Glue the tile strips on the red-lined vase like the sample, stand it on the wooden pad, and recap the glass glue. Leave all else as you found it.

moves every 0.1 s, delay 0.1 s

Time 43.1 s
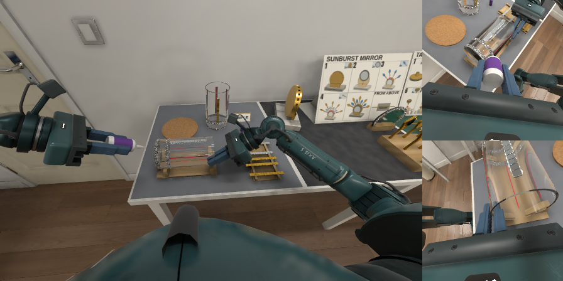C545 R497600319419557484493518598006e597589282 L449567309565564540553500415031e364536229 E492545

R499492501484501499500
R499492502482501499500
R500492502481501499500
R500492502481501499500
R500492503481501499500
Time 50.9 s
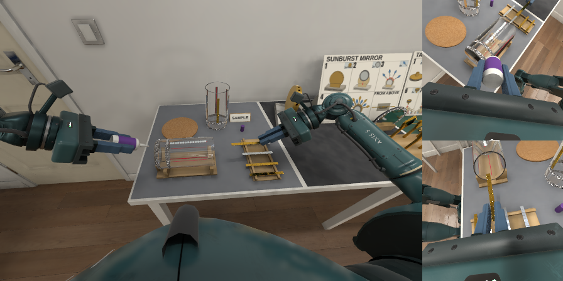C545 R535586333419558496493497600009e615576273 L449567309565564541553500415031e365536230 E492545

R455476497501500501500
R452484497
R451490497
R449495497
R449499497e467511522
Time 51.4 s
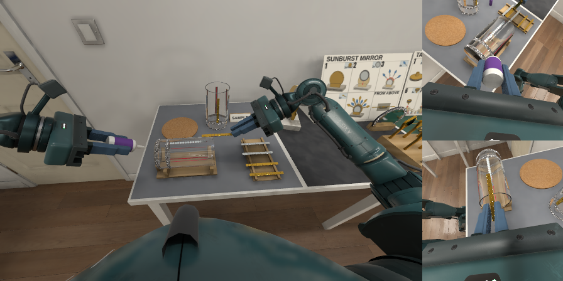C545 R510578331419558496492496600009e602579286 L449567309565565540553500415031e365536230 E492545

R452503498
R457505498
R468507498
R480507499
R491505500
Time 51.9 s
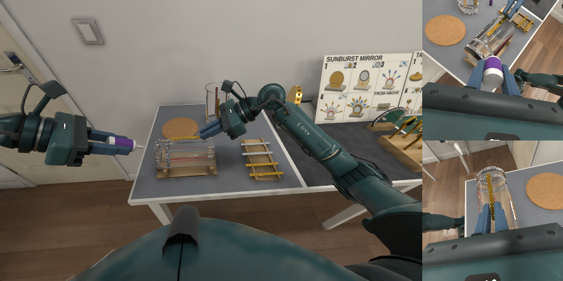C545 R490581330419558496492496600009e589584294 L449567309565564540553500415031e365536230 E492545

hold
hold
hold
R501506500
R501512500501501499500
R501512500
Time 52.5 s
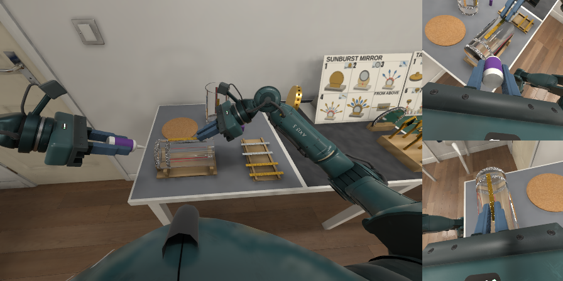C545 R489583330419558496493496600009e589585293 L449567309565564540553500415031e365536230 E492545

R501508500
hold
R500502500
hold
hold
R500502500
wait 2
R500503500499500499511
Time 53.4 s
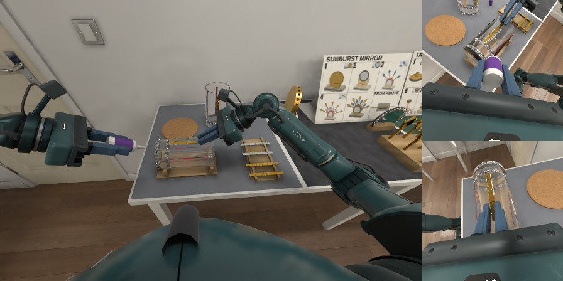C545 R489586330419558497493495600009e589585292 L449567309565564540553500415031e365536230 E492545

hold
hold
hold
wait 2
R503495500
R508490499
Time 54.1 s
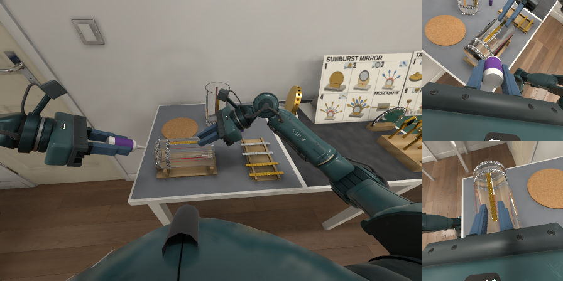C545 R490586330419559497493496600020e589585292 L449567309565564540553500415031e365536230 E492545

R521491494498500500500
R533500488495500500500
R540512483493500500500
R537522482492500500500
R521533484493499500500
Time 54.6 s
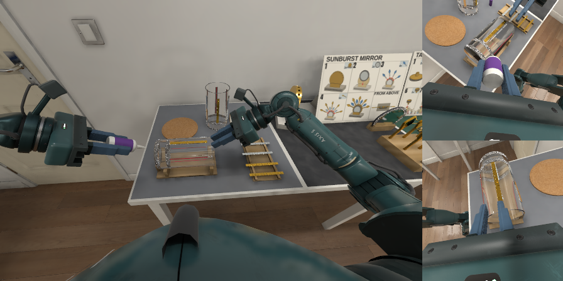C545 R504586325419558493494504600020e603584282 L449567309565564540553500415031e364536229 E492545

R503540488494499500500
R487532493496500500500
R478518495
R477506497499500500500e483511506
R481501499
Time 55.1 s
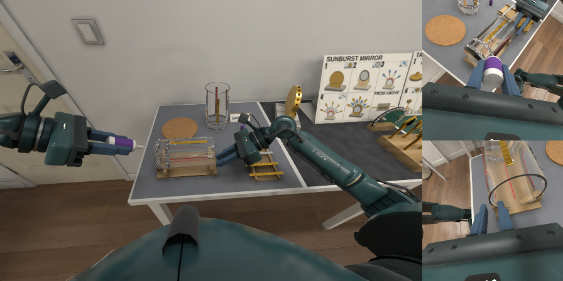C545 R501601320419557488493511599020e599590279 L449567309565565540553500415031e365536230 E492545

R489500500
hold
hold
R500500500500500500496
hold
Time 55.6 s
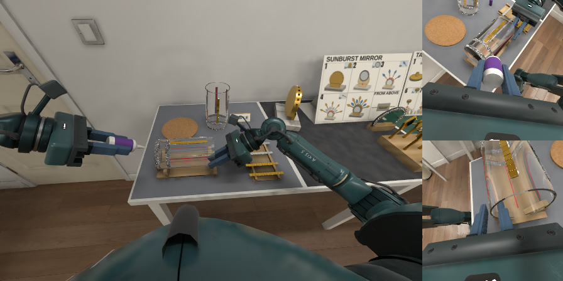C545 R498601320419557488493512599019e597590280 L449567309565564540553500415031e365536230 E492545

R500500500500500500496
hold
R500500500500500500497
hold
R500500501500500500497
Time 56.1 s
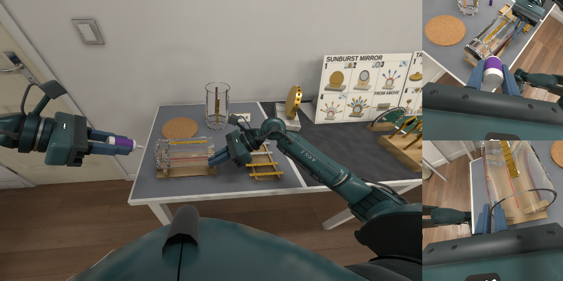C545 R498601319419557487493512599008e597590280 L449567309565564540553500415031e365536230 E492545

hold
R500500501
R500500501501501500500
R500500501500501500500
R500499501498501500505
R500497501494501500500
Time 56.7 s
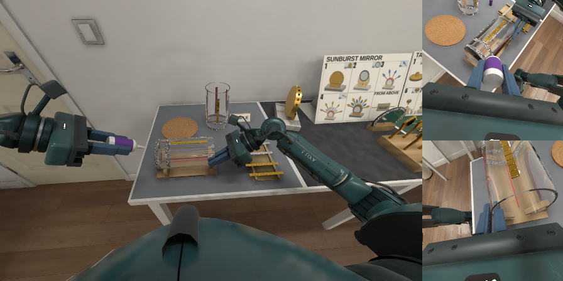C545 R498601319419557487493513599006e597590280 L449567309565564540553500415031e365536230 E492545

R500494501489501499500
R500492501484501499500
R500492501482501499500
R500491502481501499500
R499491502481501499500
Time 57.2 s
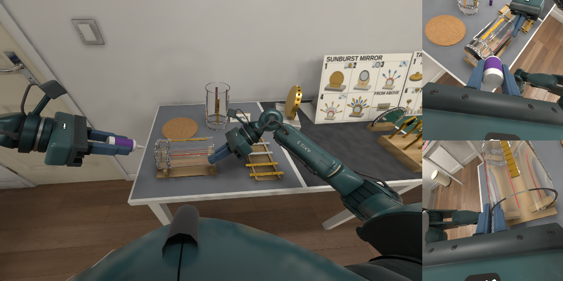C545 R498597320420553471494541591006e593589285 L449567309565565540553500415031e365536230 E492545

R499491503481501499500
R499492503481501499500
R500493503481500499500
R500493504481500499500
R500493504481501499500
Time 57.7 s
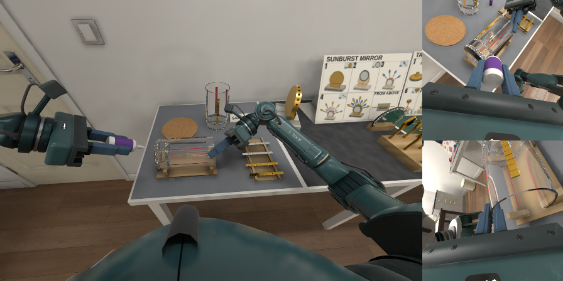C545 R497593321421541454495571571006e587588290 L449567309565565540553500415031e365536229 E492545

R499493505481501499500
R499494505481500499500
R499495505482500499500
R499496505483500499500
R500497504487500499500
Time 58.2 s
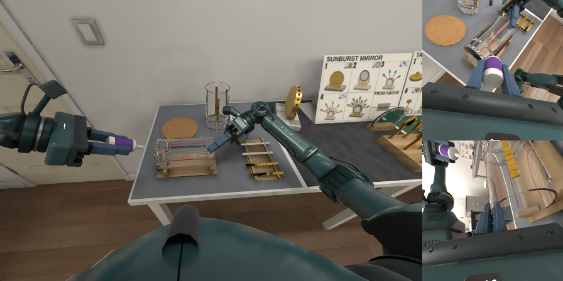C545 R497590324422524443497591542006e582587294 L449567309565565540553500415031e365536229 E492545

R500498502491500499514
R500499501
hold
R500501500500500500500
hold
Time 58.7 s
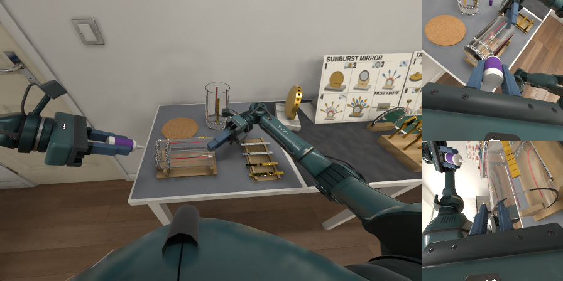C545 R497590325422520441498594535020e580587295 L449567309565564540553500415031e365536229 E492545

hold
hold
R508500501
R519500502501500500506
R529500504505500500500
R534499506510500501500
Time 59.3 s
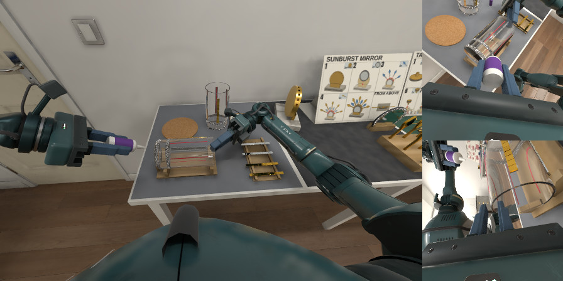C545 R502590325422521441498593536026e585586294 L449567309565564540553500415031e365536229 E492545

R530498509515500501500
R523499510518500501500
R517499510519500501500
R516498510520500501500 L501500500
R515498510520500501500 L506501503
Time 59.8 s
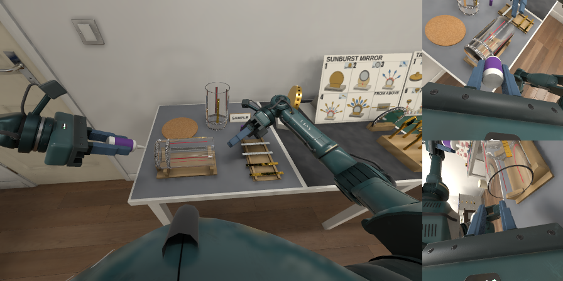C545 R516589330421536450496578562026e593582292 L449567309565564540553500415031e365536230 E492545

R516499510519500501500 L513502506
R516500511519500501500 L522504511
R517500511519500501500e510498494 L531504516e508490538
R518500512519500501500 L538506519e513486547
R520502513519500501500 L541506521e517488550
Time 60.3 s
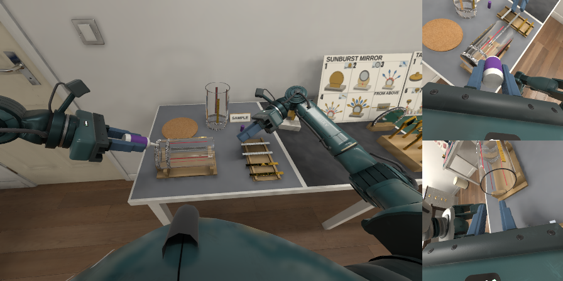C545 R524589336421550465495551586026e599580289 L460568314565565540553500415031e368531246 E492545

R522505515520500501500 L542506521
R525508517519500502500 L542506520
R531514520519500502500 L540508518
R535520522518500501500 L535509515
R537524523515500500500 L525510510
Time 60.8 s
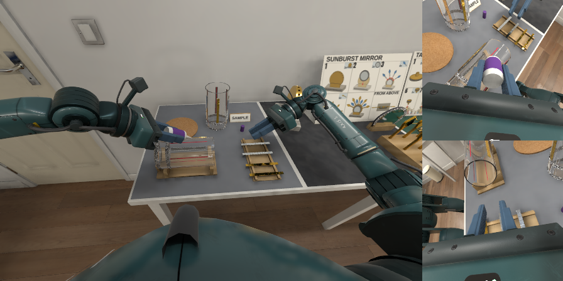C545 R538593345419556485494518598026e605579283 L482573324565565540552500415031e381529270 E492545

R535526523512500501500 L515510504
R528521518509500501500 L506506501
R519515511506500500500 Le503497502
R509507505
R503502502
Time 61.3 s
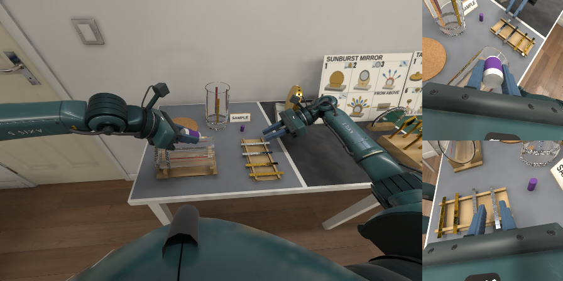C545 R553604354418557494493500600026e605579283 L487576326565564540553500415031e384529274 E492545

hold
R499500500501500500500
L500500500
hold
R500501500500500500496
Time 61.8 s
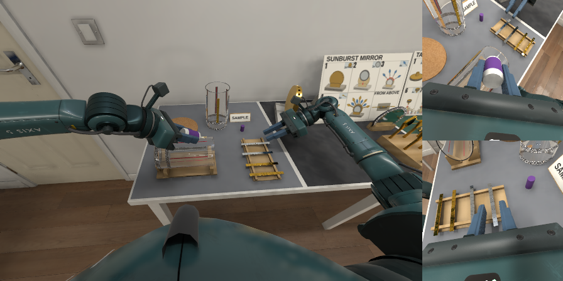C545 R553604354418558495493499600026e606579283 L487576326565564540553500415031e384529274 E492545

R500505499 L500503500
R500509498499500500496 L500506500
R500513499499500500496 L499508500
R500515499500499500496 L498507499
R500513499 L493504499
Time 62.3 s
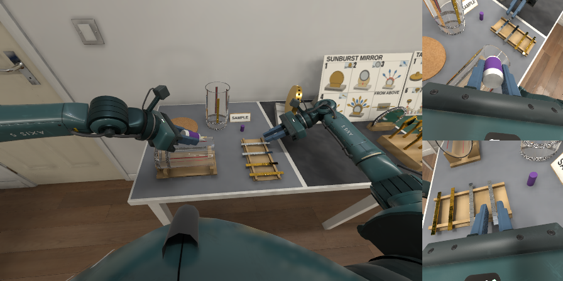C545 R553608354418557494493500600016e605581282 L487578326566564540552500415031e383531274 E492545

R500510500500500500496 L486503498
L480503498
R500501500500500500497 L477502498
L475502498
R500500500500500499497 L475502498
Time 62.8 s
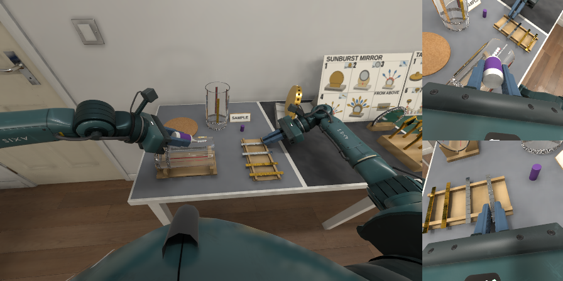C545 R553612354418557494492500600010e604581282 L479578325566563541553500415031e377532266 E492545

L475502498e489499481
R500500500500500500500 L475502498
L476502498
L476502498
L478502498
